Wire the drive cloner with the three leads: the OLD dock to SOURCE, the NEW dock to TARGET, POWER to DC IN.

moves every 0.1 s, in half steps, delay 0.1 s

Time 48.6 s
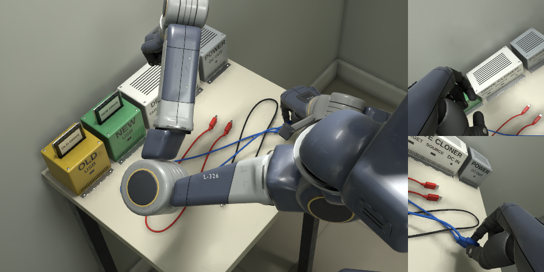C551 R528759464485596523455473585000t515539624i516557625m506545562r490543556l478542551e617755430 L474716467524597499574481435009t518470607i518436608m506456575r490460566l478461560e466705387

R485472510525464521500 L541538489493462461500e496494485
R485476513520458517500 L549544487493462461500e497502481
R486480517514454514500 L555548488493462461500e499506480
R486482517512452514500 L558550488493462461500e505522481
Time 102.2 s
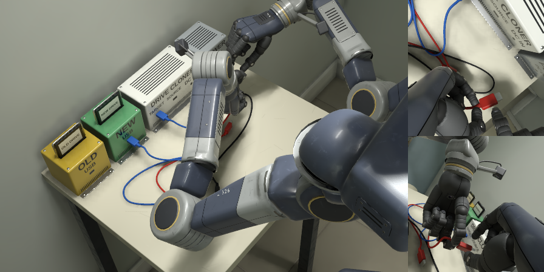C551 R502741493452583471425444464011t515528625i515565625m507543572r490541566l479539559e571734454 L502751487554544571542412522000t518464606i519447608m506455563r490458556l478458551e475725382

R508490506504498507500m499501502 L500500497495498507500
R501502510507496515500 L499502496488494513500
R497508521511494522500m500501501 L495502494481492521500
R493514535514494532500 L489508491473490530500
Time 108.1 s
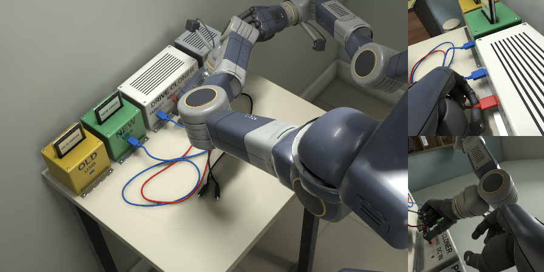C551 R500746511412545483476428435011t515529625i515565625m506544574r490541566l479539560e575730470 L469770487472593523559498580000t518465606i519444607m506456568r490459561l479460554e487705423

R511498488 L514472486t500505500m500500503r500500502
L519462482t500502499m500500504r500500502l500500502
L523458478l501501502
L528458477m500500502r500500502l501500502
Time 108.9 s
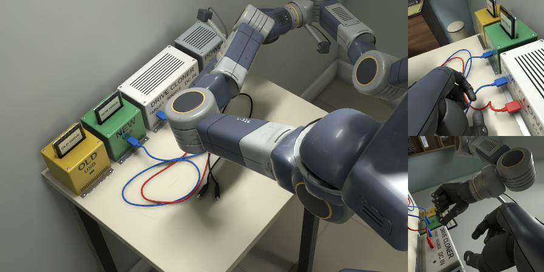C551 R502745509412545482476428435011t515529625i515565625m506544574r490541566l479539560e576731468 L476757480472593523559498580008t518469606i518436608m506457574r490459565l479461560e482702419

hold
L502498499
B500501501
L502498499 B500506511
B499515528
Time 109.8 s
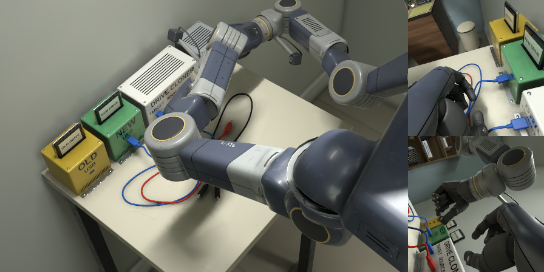C551 R481746493415545472484428433011t515529625i515565625m506544574r490541566l479539560e559731460 L459757460469593519549498587008t518469606i518436608m506457574r490459566l478461560e471702400

B499518535
B499508516
hold
hold
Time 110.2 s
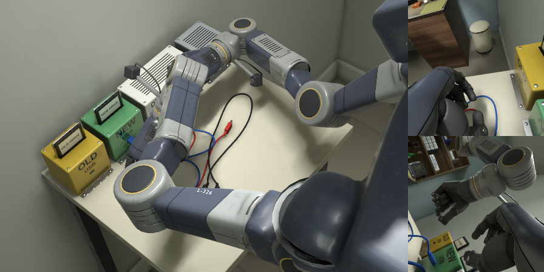C551 R463745473419545463491428431011t515529625i515565625m506544574r490541566l479539560e545731451 L445757439468593517540497592008t518469606i518436608m506457574r490459566l478461560e464702382

hold
hold
hold
hold
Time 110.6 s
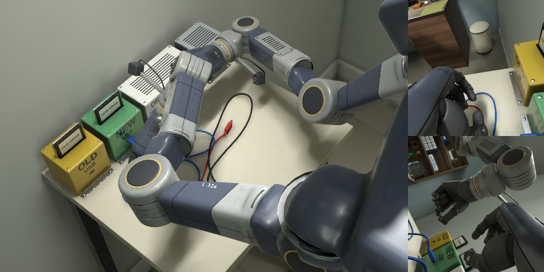C551 R464746475419545463491428432011t515529625i515565625m506544574r490541566l479539560e545731451 L446757440468593516540498592008t518469606i518436608m506457574r490459566l478461560e465702382

hold
hold
hold
hold
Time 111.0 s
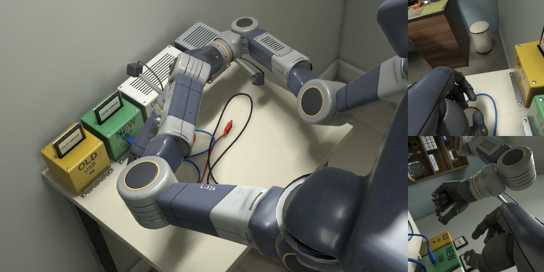C551 R464745475419545463491428431011t515529625i515565625m506544574r490541566l479539560e545731451 L446757440468593516540498592008t518469606i518436608m506457574r490459566l478461560e465702382

Rt500496500i499505501
Rt500485502i499517502
Rt500473501i499527501
Rt500465498i500533497
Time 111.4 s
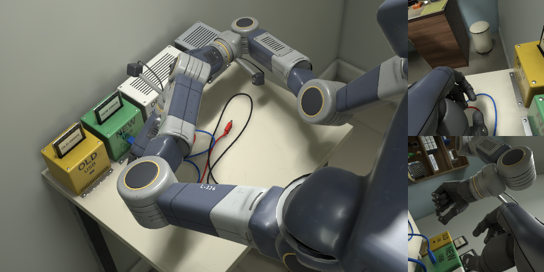C551 R464745475419545463491428431025t515520626i515576627m506544574r490541566l479539560e545731451 L446757440468593516540498592008t518469606i518436608m506457574r490459566l478461560e465702382

Ri501523496
Rt500484497i501513497
hold
hold
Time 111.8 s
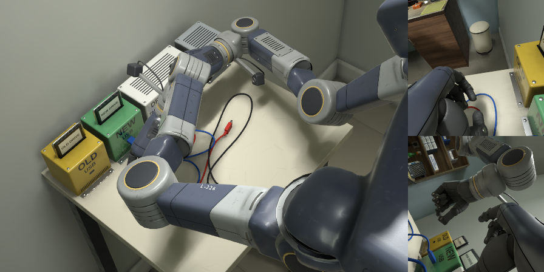C551 R464745475419545463491428431071t515489623i515605624m506544574r490541566l479539560e545731451 L446757440468593516540498592008t518469606i518436608m506457574r490459566l478461560e465702382

hold
R503498495499502496500t500503501i500497501 L503494497504500499500t500502500i500499500
R505500490497506487500t500511502i500489502 L506488495509502495500
R509502482493512480500t500511501i500489501 L509480492514502491500
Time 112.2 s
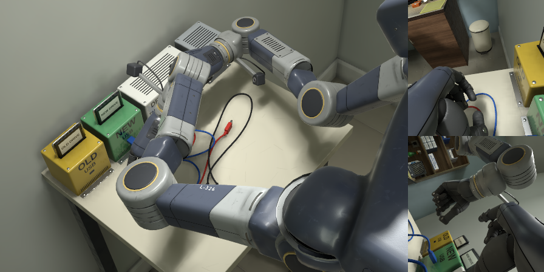C551 R464746474420548464486427433066t515491624i515601625m506544574r490541566l479539560e546732449 L446756440469593519540494591009t518471606i518436608m506457574r490459566l478461560e464702380

R512502474491516471500t500512500i500487498 L511474491519502489500
R516506466490520464500t500509496i500489491 L515470493527504485500
R519510460486524459500t500510491i501486483 L517470496531504481500
R524514451487526456500t501512483i501489485 L518470500536504480500e485510445
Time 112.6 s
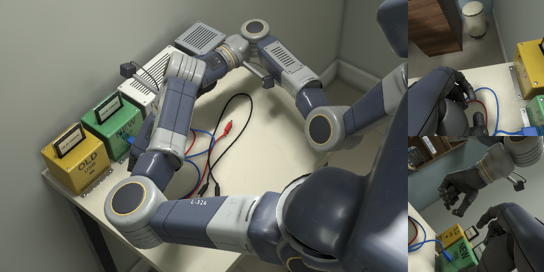C551 R468748468430565471458430442041t515507621i516582616m506544574r490541566l479539560e550740436 L450750440480591537541473587010t518471606i518435608m506457574r490459566l478461560e460703370

R526518444487526453500t501509486i501490491 L521472503537506479500e488514442
R529520439486526452500t501511491i501490498 L522476508539506478500e496526443
R531524437484526453500t501511497i501489500 L520484512540506476500e503536445
R531526440485526455500t501510499i501495500 L517490514539504478500e507538450
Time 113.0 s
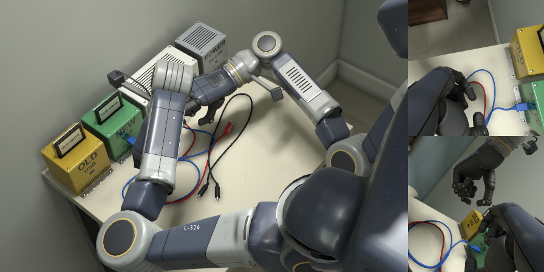C551 R475754455452584475426446461021t517520607i517569608m506544574r490541566l479539560e561747423 L454745442496578563537443573010t518471606i518435608m506457574r490459566l478461560e459708358

R529528441485526455500t500505500i500499500 L516496516536504480500e512540456
R527526446485524458500t499500499i500497499m500500499r500500499l500500499 L513502515536506480500e518544456
R526528450485524458500t499496500i500498500m500499500r500499500l500499500 L513508512536506480500
R523534452487524456500t500502499m500499500l500499500 L512512511536504480500
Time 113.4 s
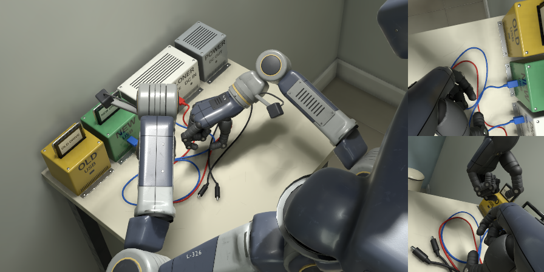C551 R480759445473593473408467479015t517525607i517566608m506544574r490540566l479539559e568750418 L457744446508560579530423556010t518471606i518435608m506457574r490459566l478461560e461715350

R521536456487524456500t501504500m500500501 L509516511536504480500
R517534465489520462500l500501500 L508516509533504483500
R514530473492516472500t501502499i501496499m500501500r500501499e500496487 L505514506525504487500
R510522484494510484500t501506497i502491496m500500497r500500498l500501498e501496489 L504510502516502491500
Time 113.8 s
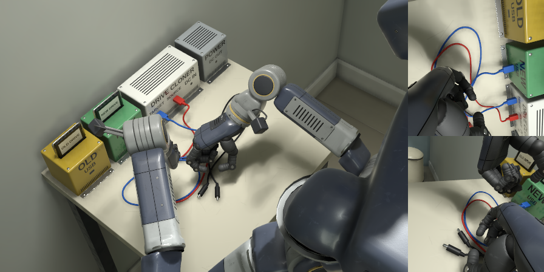C551 R485768435498594467400497498011t517528606i518565608m506543574r490540566l479539559e571750415 L459747449518535592518407532010t518471606i518435608m506457574r490459566l478461560e471729340

R506514492t500501499i500498499m500500499r500501500l501500500 L503506500509502495500
R504506499499500498500t500500501i499503501m500500501r500500501l500500501
R503502500 L503500500502500499500
Rt500499501
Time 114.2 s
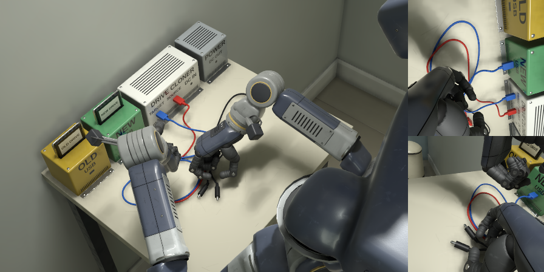C551 R486770434501594466400500499009t518529606i518564607m506543574r490540566l479539560e571750414 L459748449519531593516405528010t518471606i518435608m506457574r490459566l478461560e473731339

hold
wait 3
R503498503
hold
hold
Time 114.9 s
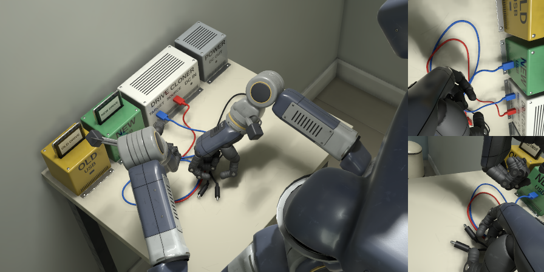C551 R486770434500594466400500499010t518529606i518565608m506543574r490540566l478539560e571750414 L459748449519530593516405528010t518471606i518435608m506457574r490459566l478461560e473731339

hold
R502500496500492500500
R502502493500484500500
R504506489500472500500
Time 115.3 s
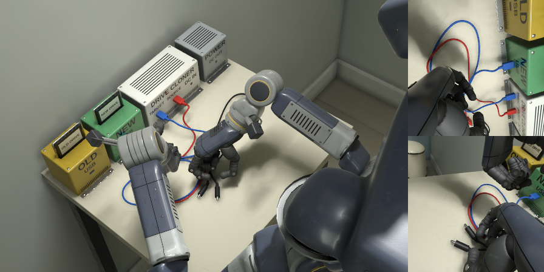C551 R486770434502594466400500495010t518529606i518565608m506543574r490540566l478539560e571750414 L459748449519530593516405528010t518471606i518435608m506457574r490459566l478461560e473731339

R505508488500464500500
R505508488500462500500
R502506487500462500500
R504508486500464500500
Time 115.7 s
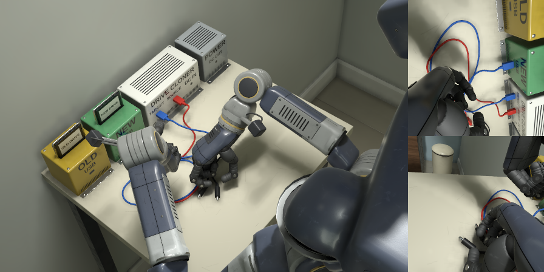C551 R487772432511594468405500469010t518529606i518565608m506543574r490540566l478539560e565748416 L459748449519530593516405528010t518471606i518435608m506457574r490459566l478461560e473731339

R504508486498468501500
R504510492500476503500
R505514496500486500500
R504518499
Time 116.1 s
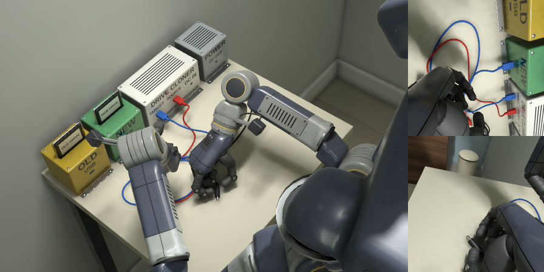C551 R487774429517594470413500450010t518529606i518565608m506543574r490540566l478539560e561746418 L459748449519530593516405528010t518471606i518435608m506457574r490459566l478461560e473731339

R503516500
R506510500501502502500
R510506499501504502500
R516502497500510500500
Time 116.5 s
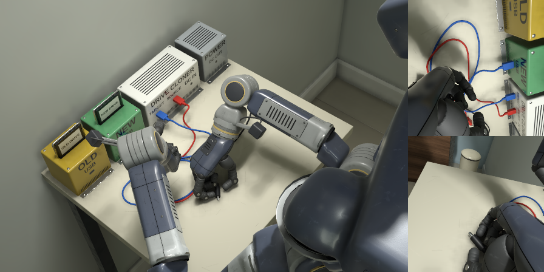C551 R488778429517594471413500450010t518529606i518565608m506543574r490540566l478539560e563747419 L459748449519530593516405528010t518471606i518435608m506457574r490459566l478461560e473731339

R519500497500514500500
R521500498500514500500
R520498499500512500500
R511498504500510500500
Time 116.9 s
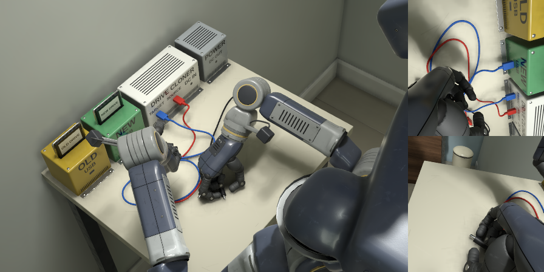C551 R492778429515594469409500458010t518529606i518565608m506544574r490540566l478539560e568749418 L459748449519530593516405528010t518471606i518435608m506457574r490459566l478461560e473731339

R501500507e495498494
R496500508500502500500
R495498507
hold
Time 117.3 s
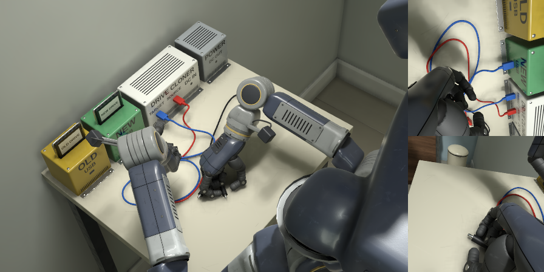C551 R491778430513594469408500461010t518529606i518565608m506544574r490540566l478539560e568749417 L459748449519530593516405528010t518471606i518435608m506457574r490459566l478461560e473731339

hold
hold
hold
R501500502498504501500
R503504503498510501500
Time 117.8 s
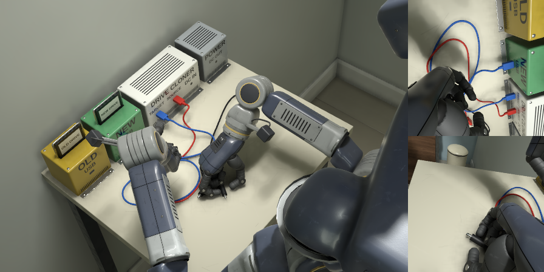C551 R491778431513594468407500462010t518529606i518565608m506544574r490540566l478539560e568749417 L459748449519530593516405528010t518471606i518435608m506457574r490459566l478461560e473731339

R503504503500510500500t500505500i501495500
hold
hold
Ri500495500
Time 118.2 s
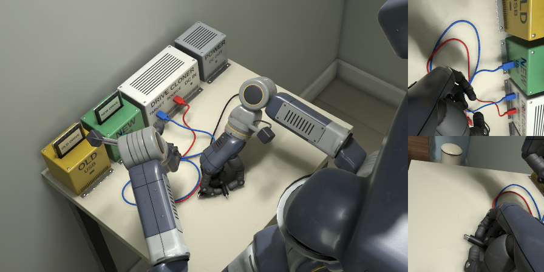C551 R491778431511594468406500466004t518533606i518561608m506543574r490540566l478539560e570750417 L459748449519530593516405528010t518471606i518435608m506457574r490459566l478461560e473731339

Rt500501500i500495500
Rt500501500i500495500
Rt500499499i500499499
Rt500502498i500498498m500500498r500500498l501500498
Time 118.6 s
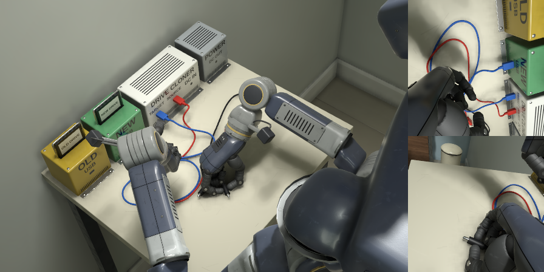C551 R491778431511594468406500466001t518534607i518557608m506543574r490540566l478539560e570750417 L459748449519530593516405528010t518471606i518435608m506457574r490459566l478461560e473731339

R502502499m500500497r500500497
Rt501504499i501497499m500500497l501500497
R504502499m500500497r500500497
Ri501496499m500500497r500500497l500500498
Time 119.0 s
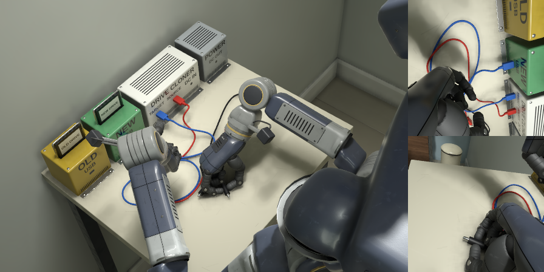C551 R491778431511594468406500466001t518535606i519557607m506543571r490540564l479539557e570750417 L459748449519530593516405528010t518471606i518435608m506457574r490459566l478461560e473731339

R503502500t500503499m500500497r500500497l500500498
Rm500500497r500500497l500500498
hold
Rm500500497r500501498l500501498
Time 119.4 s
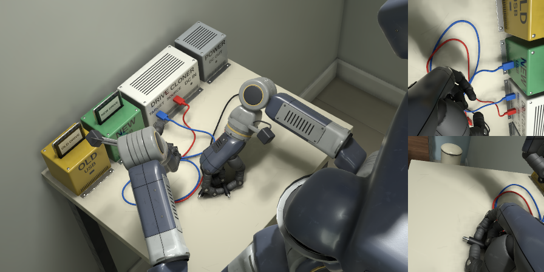C551 R491778431511594468406500466000t518535606i519556608m506544567r491540560l479540555e570750417 L459748449519530593516405528010t518471606i518435608m506457574r490459566l478461560e473731339

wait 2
R503500500i500496498m500501499r499501499l500501499
R503496500
R503488500
R502478499r500501499
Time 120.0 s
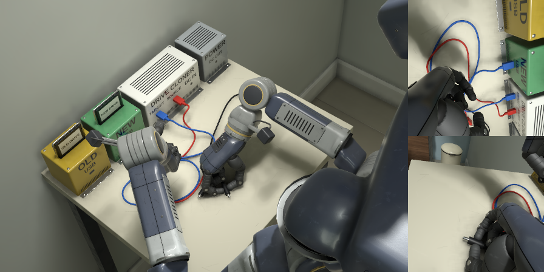C551 R491778431512594468406500466001t518535606i519556607m506544565r490541558l478541553e570750417 L459748449519530593516405528010t518471606i518435608m506457574r490459566l478461560e473731339

R502466499t500502499i500497499m500500501r500501500
R502460499m500500502r500500501l501499501
R503468500m500500503r500500502
R503480500l500499502
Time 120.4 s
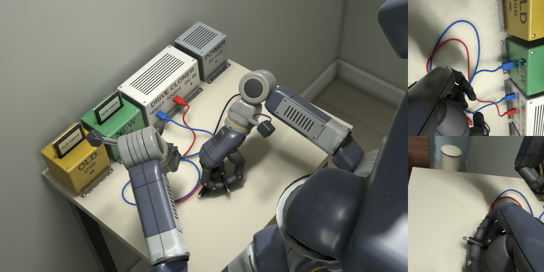C551 R491771431511594468406500466001t518535606i518557608m506544566r490542558l479541553e567749417 L459748449519530593516405528010t518471606i518435608m506457574r490459566l478461560e473731339

R502490499
R502496499
hold
hold
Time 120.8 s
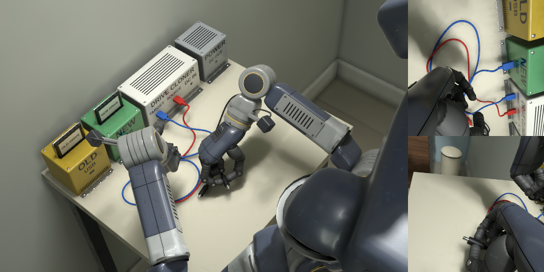C551 R491769431512594468406500466001t518535606i518557608m506544567r490542560l478540555e566749417 L459748449519530593516405528010t518471606i518435608m506457574r490459566l478461560e473731339

R503498503499506498500t500503499i501496498r500499501
R504496505495512497500t500504498i501495497m500500499r500500499l501500499
R504492507492524494500m500500497r500501498l501501498
R502490512491534492500t501505498i501494497r500501497
